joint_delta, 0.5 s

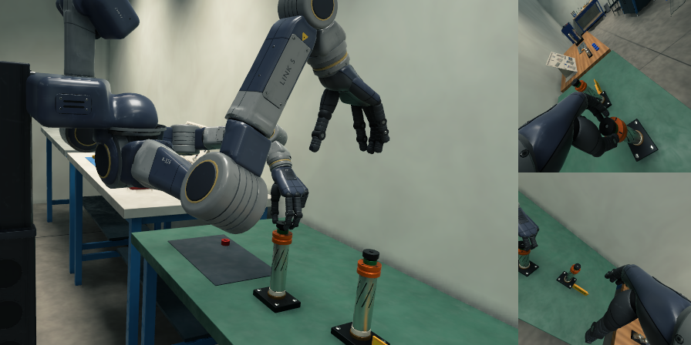R joints 80 94 -28 85 85 -115 3, 374 -460 463, 0 0 -100, 100 0 0, 96, tips 15 -12 123, 21 106 124, 4 106 125, -13 107 122, -28 104 102. L joints 1 86 -77 61 101 -69 -37, 501 -138 216, 0 0 -100, 4 100 0, 36, tips 22 -22 124, 23 -74 126, 5 -72 125, -10 -40 58, -22 -40 53. Torso joints 583. Base. Camera -160 -1034 549, 53 83 -19, 85 -53 8

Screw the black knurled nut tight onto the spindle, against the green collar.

R500501500500500500501500 L553543520590497487624524t494513500i501490500m501487500r500500505l500500504 B500500500
